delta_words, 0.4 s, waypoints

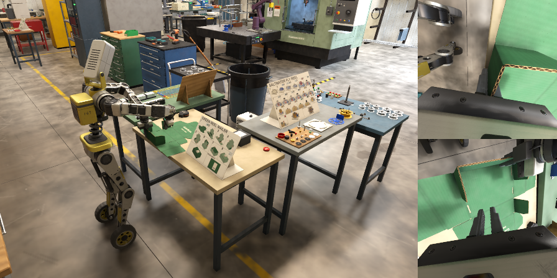R -330 983 1981, -27 87 42, -48 -50 72, 14. L -501 1100 2062, 4 100 -5, 83 0 55, 3. Base. Camera 1120, 0 48 88, 100 0 0

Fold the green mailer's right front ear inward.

R right 27 down 1 away 2 tipright 3 open 40 L right 0 tipaway 0 close 3 B500500500
